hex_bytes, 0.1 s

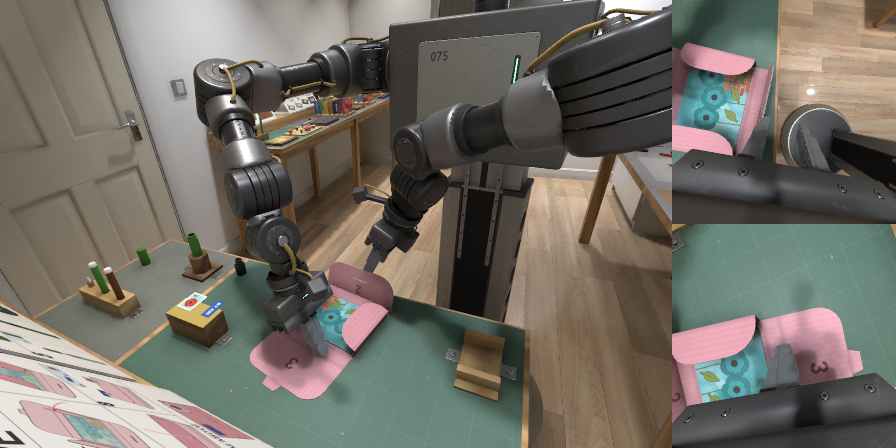R -65 449 409, 27 94 -21, -60 0 -80, 0. L 51 394 577, -34 91 26, 61 0 79, 38. Camera 1265, -4 46 89, 100 8 0

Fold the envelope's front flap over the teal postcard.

800800800800800800FF67E77B2837800800800A78
